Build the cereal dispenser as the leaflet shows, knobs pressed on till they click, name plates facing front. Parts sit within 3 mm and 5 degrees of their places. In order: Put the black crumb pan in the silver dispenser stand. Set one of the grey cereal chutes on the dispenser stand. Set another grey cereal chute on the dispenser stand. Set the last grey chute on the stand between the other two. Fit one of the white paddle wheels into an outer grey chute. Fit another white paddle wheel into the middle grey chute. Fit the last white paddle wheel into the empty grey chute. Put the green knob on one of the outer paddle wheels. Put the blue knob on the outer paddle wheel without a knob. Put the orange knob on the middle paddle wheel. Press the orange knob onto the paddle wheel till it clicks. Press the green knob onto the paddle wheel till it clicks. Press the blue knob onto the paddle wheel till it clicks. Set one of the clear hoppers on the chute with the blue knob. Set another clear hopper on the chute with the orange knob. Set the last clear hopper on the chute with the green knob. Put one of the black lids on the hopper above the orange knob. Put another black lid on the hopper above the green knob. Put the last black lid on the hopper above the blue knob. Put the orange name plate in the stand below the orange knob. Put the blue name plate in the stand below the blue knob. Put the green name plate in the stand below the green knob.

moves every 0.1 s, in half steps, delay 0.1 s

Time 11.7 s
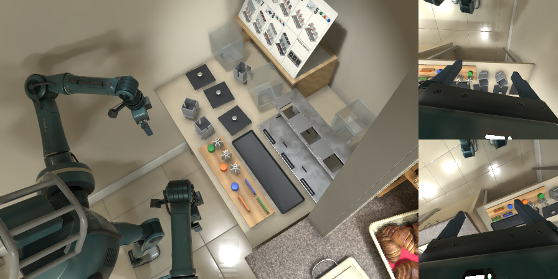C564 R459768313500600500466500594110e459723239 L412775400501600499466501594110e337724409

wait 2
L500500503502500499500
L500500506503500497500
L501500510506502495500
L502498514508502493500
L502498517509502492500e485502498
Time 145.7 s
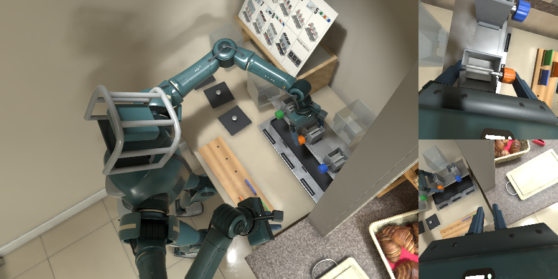C564 R521741299555582515527500404020e451719232 L564805391523588459414499450103e488750454

L501502502500500500460
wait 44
L504500502
L505500503
hold
hold
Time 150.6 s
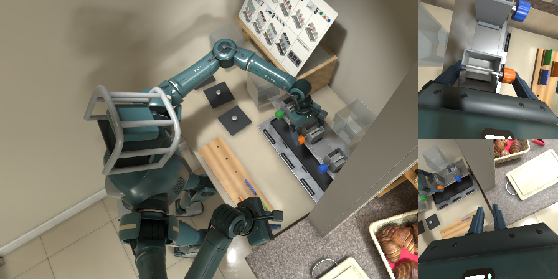C564 R521741299555582515527500404020e451719232 L564805391522588459414498450103e488751454

hold
L500502500
L493502495
hold
L496500498500500500510
hold
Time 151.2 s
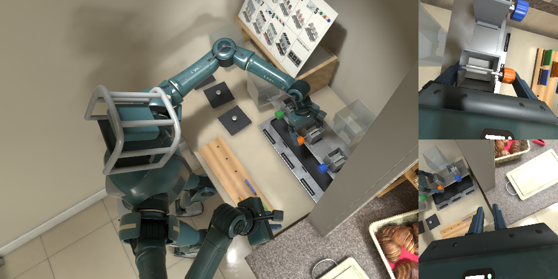C564 R521741299555582515527500404020e451719232 L563805391523588459414499450107e487750454

L499500498
hold
hold
hold
L500486500
L500470500
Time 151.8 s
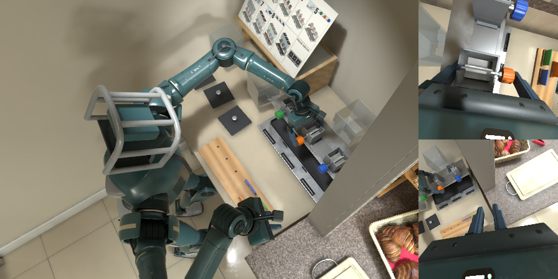C564 R521741299555582515527500404020e451719232 L563805390523588459414499450110e487750455

L500446500
L501426502
L495426512
L484440530
L469456556
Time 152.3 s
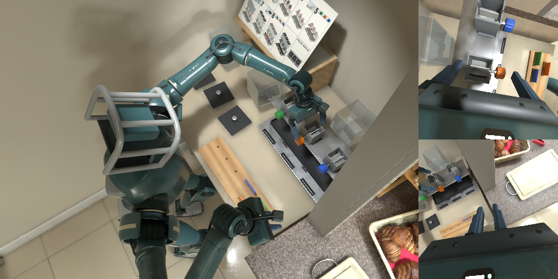C564 R521741299555582515527500404020e451719232 L562789392523588459414499450110e485744456

L455470576
L449486587
L449498590e432504559
L455516576e443510547
L466528559
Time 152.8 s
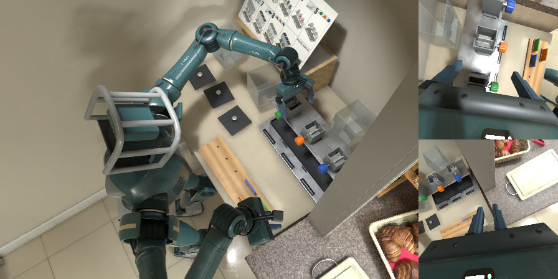C564 R521741299555582515527500404020e451720232 L550784414524588459414500450110e468745471

L481534533
L493530514
L500518503
hold
hold
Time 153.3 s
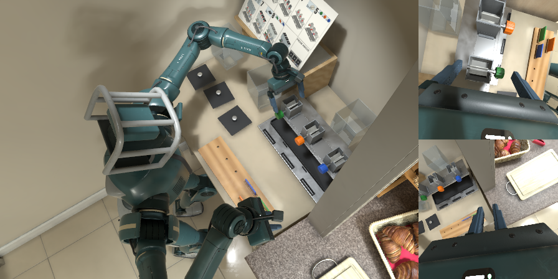C564 R521741299555582515527500404020e451719232 L546790420523588459414500450110e465748474

hold
hold
L499510498500498500500
L499520498
L499536498
L500544500
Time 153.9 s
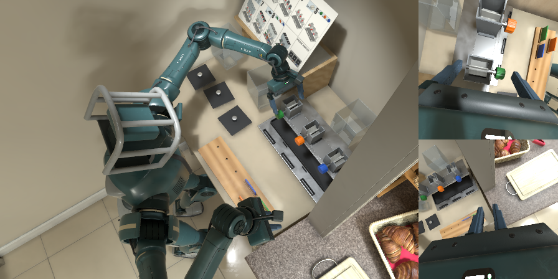C564 R521741299555582515527500404020e451719232 L546793420524588459414500449110e465748474

L500540500
L500526500
L501516502
L505510503
L505512503
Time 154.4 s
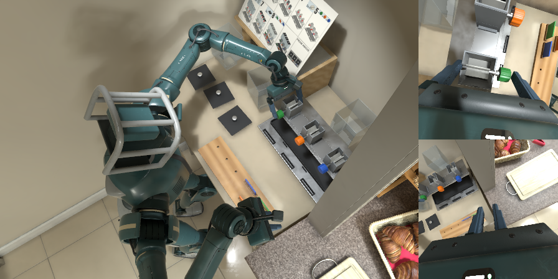C564 R521741299555582515527500404020e451719232 L546801420524588459414500449110e465751475

L501518502
L499522498
L499522498
L500510500
hold
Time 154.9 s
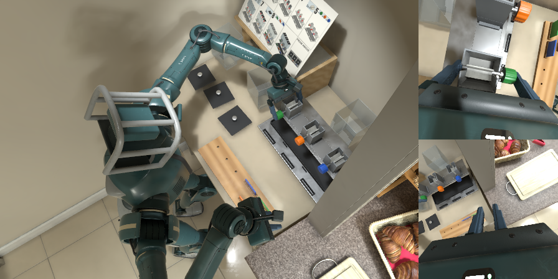C564 R521741299555582515527500404020e451719232 L547805420524588459414500449110e466753475

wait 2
L500500500500500500460
L500500500500500500460
L500500500500500500460
L500500500500500500460
L500500500500500500460
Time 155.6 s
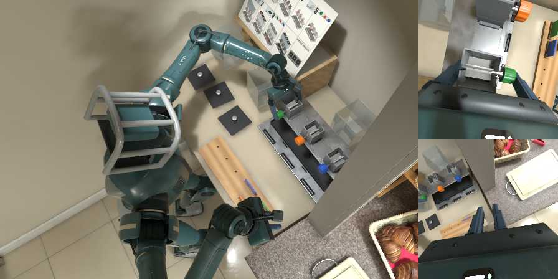C564 R521741299555582515527500404020e451719232 L547805420524588459414500449103e466753475

L500500500500500500460
L500500500500500500460
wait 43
L501500502
L504500502
L504500502
hold
hold
hold
L499500498
